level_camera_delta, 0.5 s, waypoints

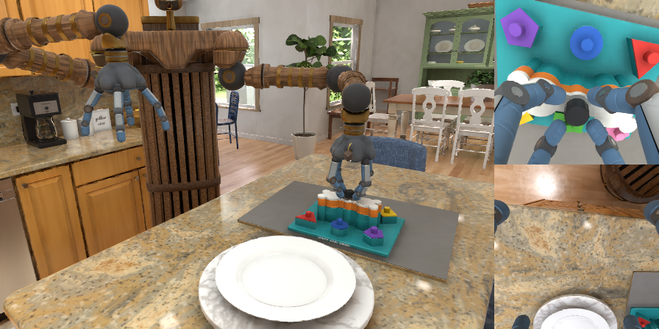R -351 190 968, 0 100 0, 98 0 20, 195, tips 0 -110 179, 109 0 179, 0 109 179, -109 0 179. L 302 406 972, 0 100 1, -92 0 -38, 43, tips 0 31 179, 31 0 179, 0 -32 179, -31 0 179. Base. Camera 543, -1 31 95, 100 3 0

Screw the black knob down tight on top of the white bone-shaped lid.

R500500500500500500500m500500500r500500500 L500501500500420500482t500490500i491500500m500510500r509500500 B500500500
